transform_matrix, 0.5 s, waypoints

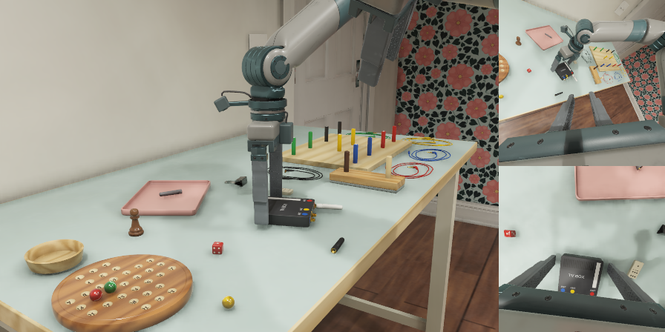R 458 -584 23, -1 0 -100, -49 -87 0, 128. L 404 -310 295, -25 -70 -67, -72 -33 62, 36. Camera 708 190 317, -26 -93 -26, -96 27 -2
right matrix: 0.869 -0.495 -0.006 0.458 -0.495 -0.869 0.000 -0.584 -0.005 0.003 -1.000 0.023; gripper: 0.128
left matrix: 0.651 -0.716 -0.253 0.404 -0.633 -0.328 -0.701 -0.310 0.419 0.616 -0.666 0.295; gripper: 0.036

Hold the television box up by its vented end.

right matrix: 0.869 -0.494 0.001 0.459 -0.494 -0.869 0.001 -0.584 0.001 -0.001 -1.000 0.016
left matrix: 0.627 -0.738 -0.250 0.404 -0.644 -0.311 -0.699 -0.309 0.438 0.599 -0.670 0.295
